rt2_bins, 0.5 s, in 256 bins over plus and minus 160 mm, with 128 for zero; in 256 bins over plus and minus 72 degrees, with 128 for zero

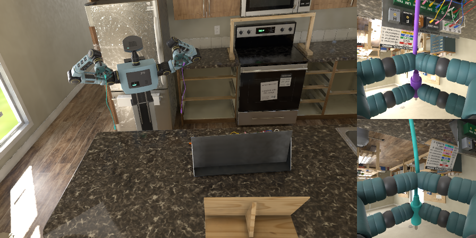R 461 -233 485, 79 21 -58, -26 97 0, 0, tips 19 -4 108, 19 6 108, -19 9 107, -19 -10 107. L 462 306 482, 81 13 -57, -17 99 -1, 0, tips 19 4 107, 19 -6 108, -19 -9 108, -19 9 107. Base. Camera 2122 -98 1146, -83 16 -54, 25 97 -8

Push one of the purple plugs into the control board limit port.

0 128 126 128 128 128 128 254 128 128 128 128 128 128 128 128 128 128 128 128 128 126 128 128 128 128 255 128 128 128 128 128 128 128 128 128 128 128 128 129 133 127
